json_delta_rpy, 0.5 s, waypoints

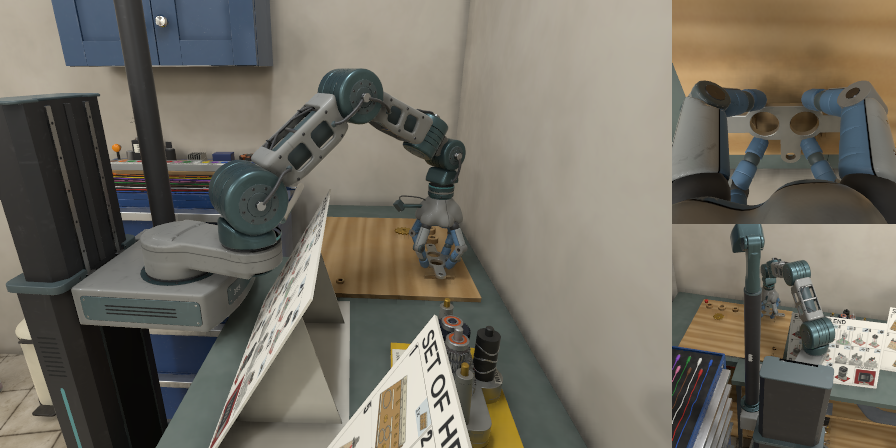R 596 242 850, 0 0 -100, 69 73 0, 61, tips 0 -39 156, 40 0 157, 0 41 157, -41 0 157. Base. Camera 447 -700 1292, -10 93 -36, 99 11 0

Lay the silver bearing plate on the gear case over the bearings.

{"arm": {"position": {"x": -11.6, "y": -187.1, "z": 83.1}, "rotation": {"roll": -0.3, "pitch": 0.3, "yaw": -0.9}, "grip": 0.29, "thumb": {"thumb_x": 0.0, "thumb_y": 18.2, "thumb_z": -6.4}, "index": {"index_x": -27.9, "index_y": 0.0, "index_z": -11.0}, "middle": {"middle_x": 0.0, "middle_y": -30.9, "middle_z": -12.7}, "ring": {"ring_x": 29.8, "ring_y": 0.0, "ring_z": -11.8}}}
